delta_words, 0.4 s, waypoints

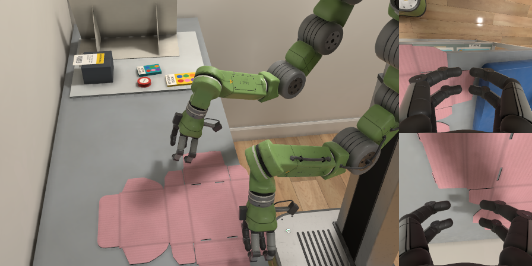R -61 925 1034, -34 94 -9, 12 -5 -99, 48, tips 18 -32 131, 18 32 131, -18 32 131, -18 -32 131. L 139 933 680, -2 96 -27, 13 -27 -95, 12, tips 18 14 131, 18 -14 131, -18 -14 131, -18 14 131. Base. Camera 987, 0 63 77, 100 0 0

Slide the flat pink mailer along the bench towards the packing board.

R left 17 down 44 near 31 tipnear 5 tipleft 4 open 1t500500501i500500500m500500500r500500500 L right 25 down 44 near 2 tipnear 4 ccw 1 tipright 3 close 1t500500500i500500500m500500500r500500500 B500500500
